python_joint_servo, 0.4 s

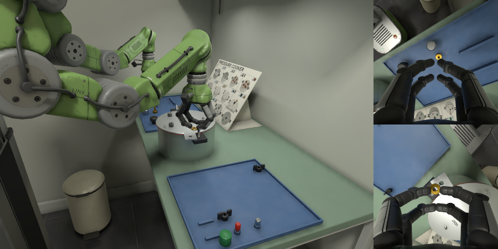R joints -23 -11 63 62 116 152 11, 464 -33 148, 0 -1 -100, -63 78 -1, 14, tips 18 -16 131, 18 15 131, -18 6 129, -18 -6 129. L joints 38 15 42 54 123 145 -43, 476 508 149, 0 -1 -100, 60 80 0, 5, tips 19 10 147, 18 -11 147, -18 -11 147, -18 11 146. Torso joints 782. Base. Camera 141 -639 465, 39 83 -41, 90 -43 -1
right.servo_j([-0.408, -0.195, 1.102, 1.086, 2.029, 2.648, 0.193])
right.gripper.move(0.014)
right.move_thumb(0.018, -0.016, 0.131)
right.move_index(0.018, 0.015, 0.131)
right.move_middle(-0.018, 0.006, 0.129)
right.move_ring(-0.018, -0.006, 0.129)
left.servo_j([0.668, 0.257, 0.740, 0.946, 2.140, 2.530, -0.742])
left.gripper.move(0.005)
left.move_thumb(0.019, 0.010, 0.147)
left.move_index(0.018, -0.011, 0.147)
left.move_middle(-0.018, -0.011, 0.147)
left.move_ring(-0.018, 0.011, 0.146)
torso.move(0.782)
base.move(0.000, 0.000, 0.000)

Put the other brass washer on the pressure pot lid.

right.servo_j([-0.446, -0.151, 1.044, 1.095, 2.055, 2.627, 0.252])
right.gripper.move(0.001)
right.move_thumb(0.018, -0.012, 0.129)
right.move_index(0.018, 0.008, 0.127)
right.move_middle(-0.018, 0.001, 0.127)
right.move_ring(-0.018, -0.001, 0.127)
left.servo_j([0.668, 0.255, 0.741, 0.947, 2.139, 2.532, -0.743])
left.move_ring(-0.018, 0.010, 0.147)
